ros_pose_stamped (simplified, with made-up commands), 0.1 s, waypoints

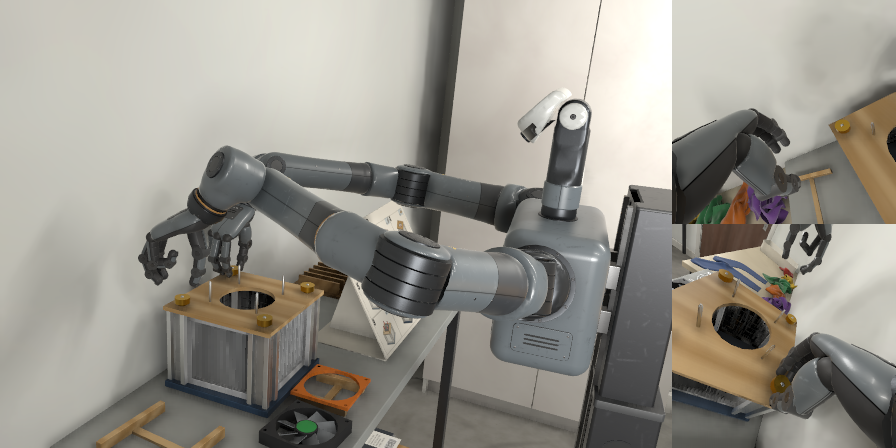R 692 38 194, 0 0 -100, 25 97 0, 25, tips 17 24 124, 25 65 125, 6 65 124, -13 41 66. L 640 322 283, 0 -1 -100, -99 -13 0, 44, tips 17 -17 123, 26 -77 124, 6 -77 125, -13 -40 67. Base. Camera 62 1182 697, 32 -90 -29, -94 -35 6
right_pose: {position: {x: 0.6918, y: 0.0383, z: 0.1935}, orientation: {x: -0.126, y: -0.992, z: 0.002, w: 0.002}}
right_gripper: {position: 0.0246}
right_thumb: {thumb_x: 0.0166, thumb_y: 0.0242, thumb_z: 0.1241}
right_index: {index_x: 0.0252, index_y: 0.0654, index_z: 0.1249}
right_middle: {middle_x: 0.0056, middle_y: 0.0651, middle_z: 0.1245}
right_ring: {ring_x: -0.0131, ring_y: 0.0406, ring_z: 0.0662}
left_pose: {position: {x: 0.6403, y: 0.3218, z: 0.2826}, orientation: {x: 0.753, y: -0.658, z: 0.003, w: 0.001}}
left_gripper: {position: 0.0440}
left_thumb: {thumb_x: 0.0167, thumb_y: -0.0167, thumb_z: 0.1233}
left_index: {index_x: 0.0263, index_y: -0.0772, index_z: 0.1244}
left_middle: {middle_x: 0.0056, middle_y: -0.0771, middle_z: 0.1247}
left_ring: {ring_x: -0.0131, ring_y: -0.0401, ring_z: 0.0665}
base: {forward: 0.0000, left: 0.0000, turn_left: 0.000}

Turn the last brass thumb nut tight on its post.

right_pose: {position: {x: 0.6918, y: 0.0383, z: 0.1935}, orientation: {x: -0.463, y: -0.887, z: 0.002, w: 0.000}}
right_gripper: {position: 0.0067}
right_thumb: {thumb_x: 0.0175, thumb_y: 0.0386, thumb_z: 0.1205}
right_index: {index_x: 0.0243, index_y: 0.0585, index_z: 0.1226}
right_middle: {middle_x: 0.0056, middle_y: 0.0616, middle_z: 0.1228}
right_ring: {ring_x: -0.0131, ring_y: 0.0406, ring_z: 0.0632}
left_pose: {position: {x: 0.6400, y: 0.3214, z: 0.2830}, orientation: {x: 0.756, y: -0.655, z: 0.004, w: -0.004}}
left_gripper: {position: 0.0433}
left_thumb: {thumb_x: 0.0168, thumb_y: -0.0169, thumb_z: 0.1233}
left_index: {index_x: 0.0258, index_y: -0.0773, index_z: 0.1244}
left_middle: {middle_x: 0.0056, middle_y: -0.0766, middle_z: 0.1247}
left_ring: {ring_x: -0.0133, ring_y: -0.0402, ring_z: 0.0661}
